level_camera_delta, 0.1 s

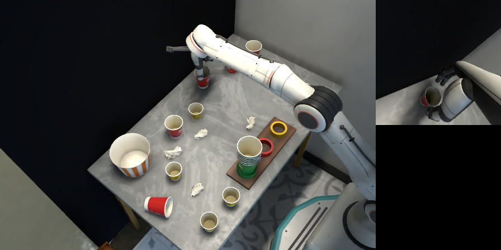R -18 1041 993, -1 100 0, 12 0 99, 83, tips 21 14 177, 34 119 178, 9 119 178, -14 57 94, -31 55 85. Base. Camera 1152, -6 82 57, 100 7 0

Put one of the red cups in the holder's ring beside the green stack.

R500507500t500500500i500500500m500500500r500500500l500500500 B500500500
